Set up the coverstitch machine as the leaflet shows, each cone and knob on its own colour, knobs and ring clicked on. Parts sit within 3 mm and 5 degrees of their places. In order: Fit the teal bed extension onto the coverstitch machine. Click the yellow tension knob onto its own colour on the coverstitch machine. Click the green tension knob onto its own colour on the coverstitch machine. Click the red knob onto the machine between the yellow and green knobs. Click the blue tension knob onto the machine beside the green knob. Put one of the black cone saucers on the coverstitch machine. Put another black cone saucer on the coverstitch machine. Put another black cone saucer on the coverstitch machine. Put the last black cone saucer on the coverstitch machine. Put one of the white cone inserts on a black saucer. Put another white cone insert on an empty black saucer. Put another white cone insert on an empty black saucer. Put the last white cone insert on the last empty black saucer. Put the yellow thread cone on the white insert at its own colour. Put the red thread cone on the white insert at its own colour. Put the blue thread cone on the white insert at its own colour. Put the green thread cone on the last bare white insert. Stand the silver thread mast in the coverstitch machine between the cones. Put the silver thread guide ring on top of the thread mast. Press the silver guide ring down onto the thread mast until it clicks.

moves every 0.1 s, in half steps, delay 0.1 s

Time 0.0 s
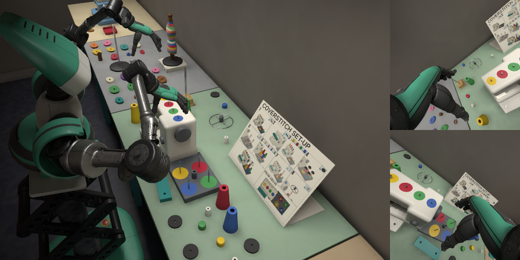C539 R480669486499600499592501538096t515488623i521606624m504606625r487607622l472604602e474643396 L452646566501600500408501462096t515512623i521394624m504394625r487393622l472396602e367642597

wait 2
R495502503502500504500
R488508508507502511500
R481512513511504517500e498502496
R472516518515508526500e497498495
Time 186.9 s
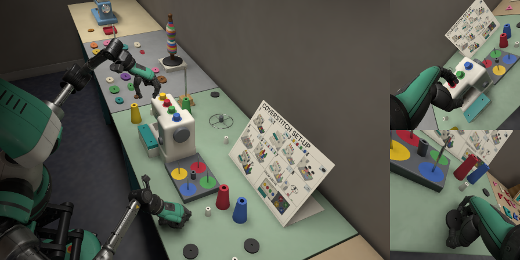C539 R485752423500600500599500516029t516516607i516578608m507543574r490540566l479539560e424706341 L457670517500600500401500485039t515480625i524427626m506426626r490460566l479461560e375671554

Rt501511499i502489497m500500497
Rt501513497i502487496m500500497r500500497l501500497
Rt501514497m500500497r500500497
Rm500500497l500500497
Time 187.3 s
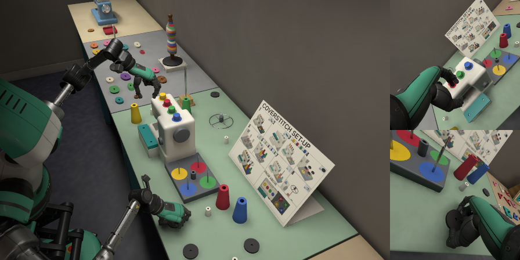C539 R485752423500600500599500516028t516517607i516576608m507543571r490540563l479539557e424706341 L457670517500600500401500485039t515480625i524427626m506426626r490460566l479461560e375671554

Rt501513497m500500497r500500497l500500498
hold
Rm500500497r500501497l500501498
hold
R500500500m500500497l500501498
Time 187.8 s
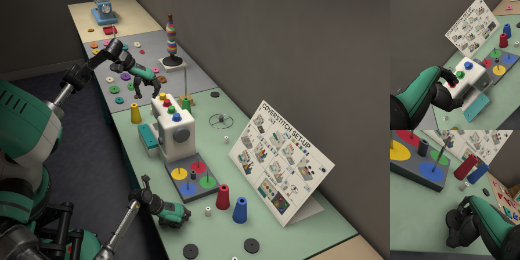C539 R485752423500600500599500516028t516517607i516577608m507543566r491540559l479540553e424706341 L456670517500600500401500485039t515480625i524427626m506426626r490460566l479461560e375671554

R500484500m500501498r499501498
R500464500
R502442507
R506432515m500501499r500502499l500501499
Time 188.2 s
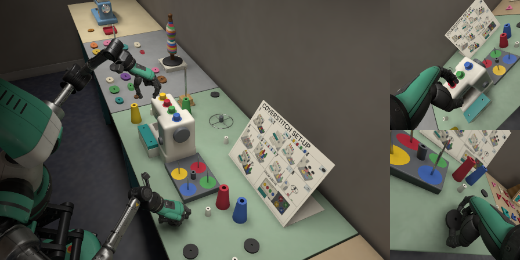C539 R485749423500600500599500516028t516517608i516577608m507544564r490541557l479540552e424705341 L457671517500600500401500485039t515480625i524427626m506426626r490460566l479461560e375671554

R513428534
R519430552e534470552
R526436569e539468569
R529444577500502500500e537470581
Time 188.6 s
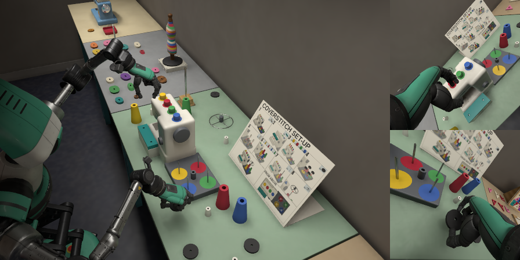C539 R488733431500600500599500516029t516517608i516577608m507545563r490543556l478541551e429701347 L457671517500600500401500485039t515480625i524427626m506426626r490460566l479461560e375671554

R530454580
R527466577
R523476569
R519484558
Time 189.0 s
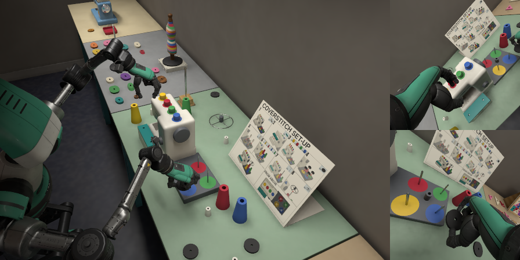C539 R493726445500600500599500515029t516517608i516577608m507545563r490543556l478541551e435695364 L457670517500600500401500485039t515480625i524427626m506426626r490460566l479461560e375671554

R515488547
R512492536
R506496521
hold
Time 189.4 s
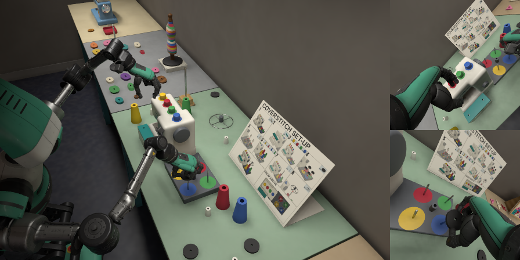C539 R497723456500600500599500515029t516517608i516577608m507545563r490543556l478541551e437694375 L457670517500600500401500485039t515480625i524427626m506426626r490460566l479461560e375671554

hold
hold
hold
R498504499
R498510499
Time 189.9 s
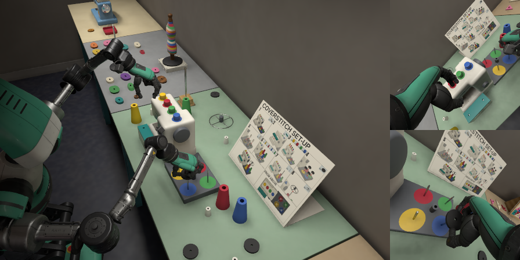C539 R497723456500600500599500515029t516517608i516577608m507545563r490543556l478541551e437694376 L457670517500600500401500485039t515480625i524427626m506426626r490460566l479461560e375671554

R498514499
R500514500
R499512502500498500500
R499512502
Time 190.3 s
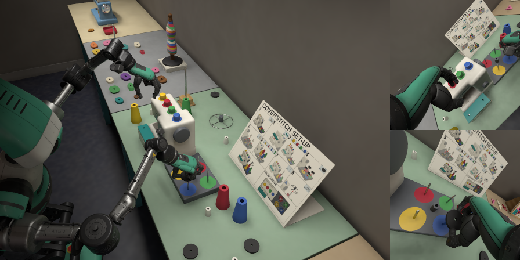C539 R497726456500600500599500515029t516517608i516577608m507545563r490543556l478541551e437695376 L457670517500600500401500485039t515480625i524427626m506426626r490460566l479461560e375671554

R498512499
R498512499e500500494
R498508499
R500502500
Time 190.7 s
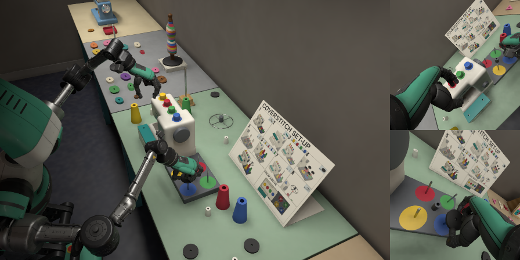C539 R497728456500600500599500516029t516517608i516577608m507545563r490543556l478541551e437696375 L457670517500600500401500485039t515480625i524427626m506426626r490460566l479461560e375671554

hold
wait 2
R500514500
R500530500
R498546499
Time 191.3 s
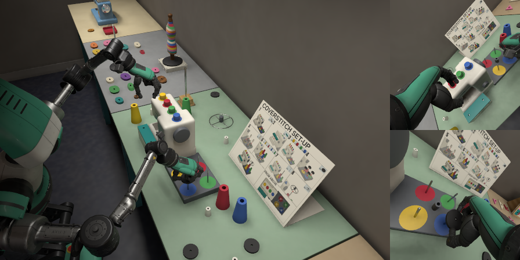C539 R497729456500600500599500516029t516517608i516577608m507545563r490543556l478541551e437696375 L457670517500600500401500485039t515480625i524427626m506426626r490460566l479461560e375671554

R498550499
R500550500
R500542500
R500532500
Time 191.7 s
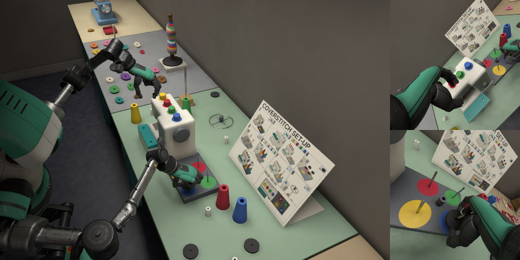C539 R497739456500600500599500516029t516517608i516577608m507545563r490543556l478541551e437701374 L457670517500600500401500485039t515480625i524427626m506426626r490460566l479461560e375671554

R499522502
hold
hold
R498500499
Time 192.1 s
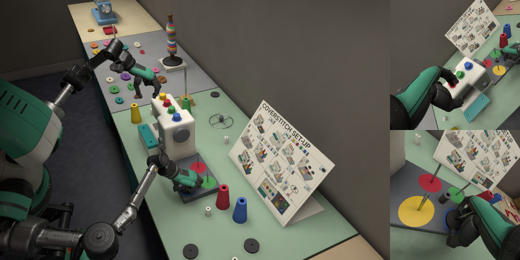C539 R497744456500600500599500516029t516517608i516577608m507545563r490543556l478541551e437703374 L457670517500600500401500485039t515480625i524427626m506426626r490460566l479461560e375671554

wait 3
R500496500t501510497i501491497
R500492500t500503499i500497499
R500490500t500499500i500501500
R500490500e500488500
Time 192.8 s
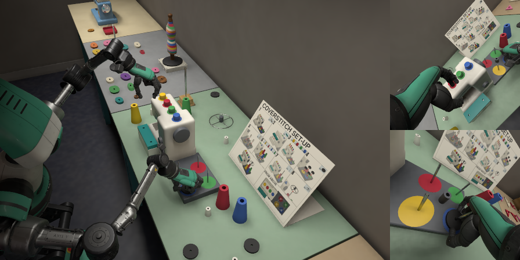C539 R497744456500600500599500516029t516517607i516577608m507545563r490543556l478541551e437703374 L457670517500600500401500485039t515480625i524427626m506426626r490460566l479461560e375671554

R500490500t499498501i500501501
R500488500t499497502i500502502
R497490500t499493507i499505507m500499502r500499501l500499501
R500488500t499492510i499506510m500499505r500499502
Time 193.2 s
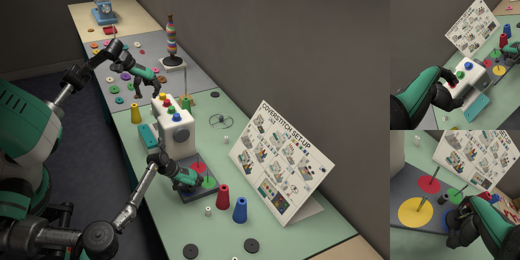C539 R497742456500600500599500516032t515515608i516580609m507545563r490543556l478541551e437701374 L457670517500600500401500485039t515480625i524427626m506426626r490460566l479461560e375671554

R500492500t500495508i500505509r500498506l500499504
Rm500499509r500499504l501499504
Rt500500501i500500501m500500507r500499507l501499506
Rm500500506r500499505
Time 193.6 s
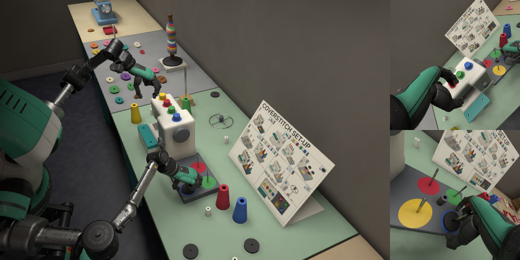C539 R497740456500600500599500516042t515507618i515586619m507544569r490541561l478540554e437701374 L457670517500600500401500485039t515480625i524427626m506426626r490460566l479461560e375671554

Rl500499504
R498488499l500500502
R498468496r500500501
R500460479
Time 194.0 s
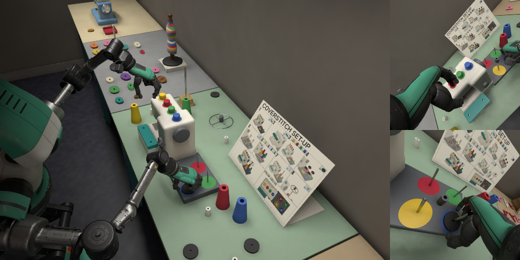C539 R497740456500600500599500516042t515508618i515586619m507544575r490540565l478539559e437701374 L457670517500600500401500485039t515480625i524427626m506426626r490460566l479461560e375671554

R502470452
R503484424
R505496405e482500419
R505502395e475500411
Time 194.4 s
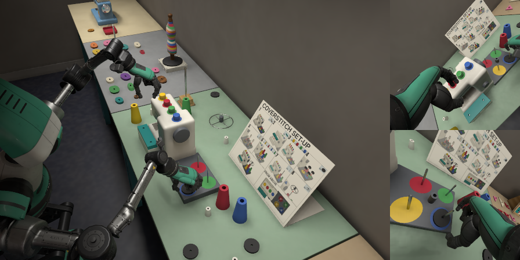C539 R497734448500600500599500516042t515508618i515586619m507544575r490540566l479539559e436699367 L457670517500600499401500485039t515480625i524427626m506426626r490460566l479461560e375671554

R503504390
R503504390
R505502389
R505504392
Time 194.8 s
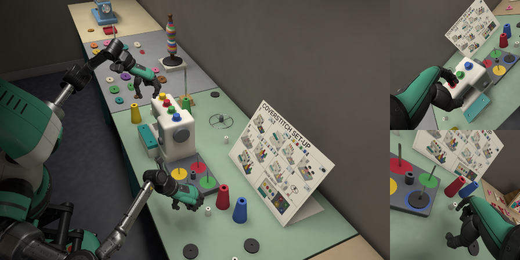C539 R498735426501600500599499516042t515508618i515586619m507544575r490540566l479539559e430700349 L457670517500600499401500485039t515480625i524427626m506426626r490460566l479461560e375671554

R503502398e456496434
R502504408e458494444
R502502420e464496456
R502502436e470498467
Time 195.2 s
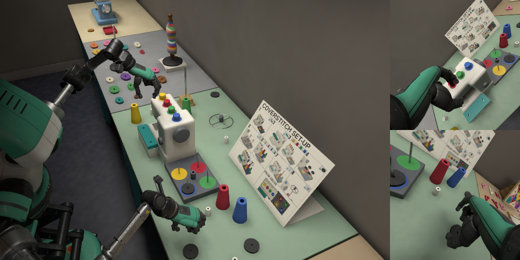C539 R499735405501600500599499516042t515508618i515586619m507544575r490540566l479539559e421700335 L457670517500600499401500485039t515480625i524427626m506426626r490460566l479461560e375671554

R503500450
R501500467
R500500484
hold
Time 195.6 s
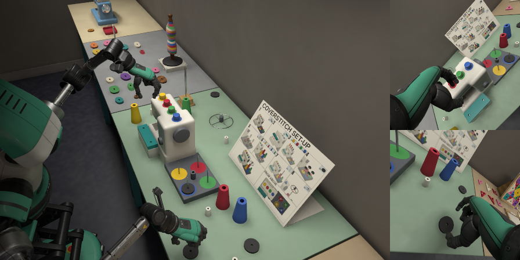C539 R499736394500600500599500516042t515508618i515586619m507544575r490540566l479539559e416700330 L457670517500600500401500485039t515480625i524427626m506426626r490460566l479461560e375671554

hold
R501522498
R500542497
R501556496
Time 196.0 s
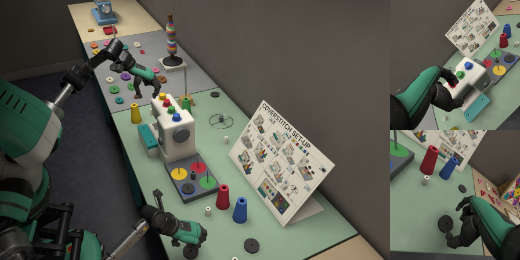C539 R499739394500600500599500516042t515508618i515586619m507544575r490540566l479539559e415700329 L457670517500600500401500485039t515480625i524427626m506426626r490460566l479461560e375671554

R501550498
R501542498
R500530500
R498514499
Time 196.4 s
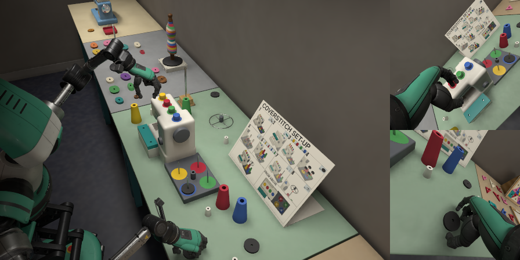C539 R500747393500600500599500516042t515508618i515586619m507544575r490540566l479539559e415703329 L457670517500600500401500485039t515480625i524427626m506426626r490460566l479461560e375671554

hold
hold
hold
R500508500t500504494i500495493
R500514500t500505493
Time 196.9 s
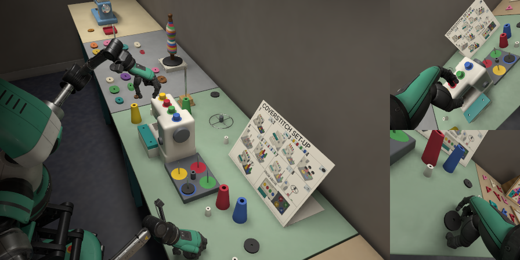C539 R500749393500600500599500516041t515508618i515586619m507544575r490540566l479539559e415704329 L457670517500600500401500485039t515480625i524427626m506426626r490460566l479461560e375671554

R500516500t501505492i500496492
R500512500t502504494i501496494
R500510500t501504496i501496496
R500508500t501504497i501496497
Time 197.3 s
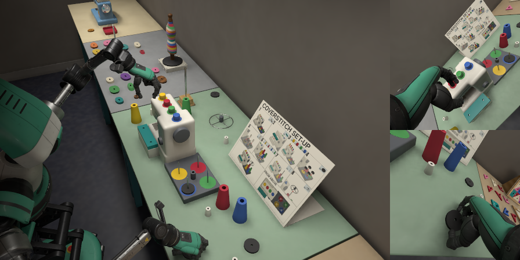C539 R500751393500600500599500516032t515514608i516579609m507544575r490540566l479539559e414705329 L457670517500600500401500485039t515480625i524427626m506426626r490460566l479461560e375671554

R500506500t500502500i500499500m500500499
Rt500506500i500494500m500500497r500500498l500500498
Rt500510499i501490498r500500497l501500497
Rt501511499i502489498m500500497
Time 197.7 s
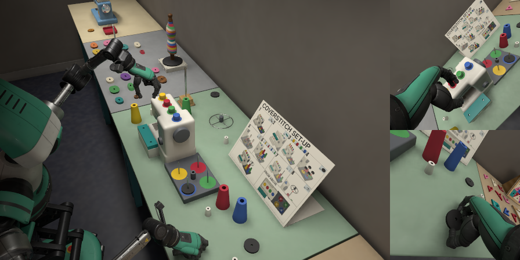C539 R500752393500600500599500516029t515516607i516578608m507544573r490540565l478539558e414705329 L456670517500600500401500485039t515480625i524427626m506426626r490460566l479461560e375671554

Rt501511498i501489497m500500497r500500497l501501497
Rt502512497i502489496m500500497r500500497
Rm500500497l500500498
Rm500500497r500500497l500500498
hold
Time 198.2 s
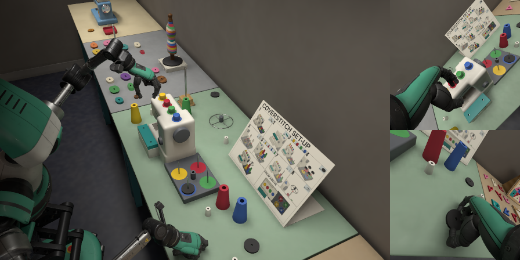C539 R499752393500600500599500516028t516517607i516577608m507544569r490540561l479540555e414705329 L456670517500600500401500485039t515480625i524427626m506426626r490460566l479461560e375671554

Rm500500497r500501497l500501498
hold
R501492498t501511498m500500497r500501498l500501498
R500470500
R496444502500498500500
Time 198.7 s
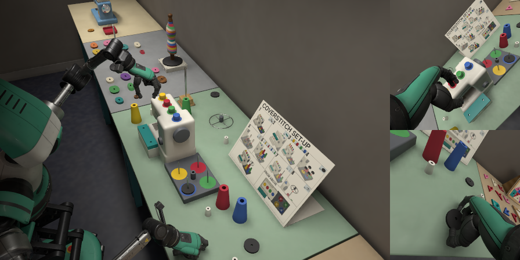C539 R499752393500600500599500516028t516518607i516578607m507544565r490541558l479541552e414705329 L457670517500600500401500485039t515480625i524427626m506426626r490460566l479461560e375671554

R487424510500490500500m500501499r499501499l500501499e500472494
R474422515500480500500
R462424523500470500500
R454434529500464500500
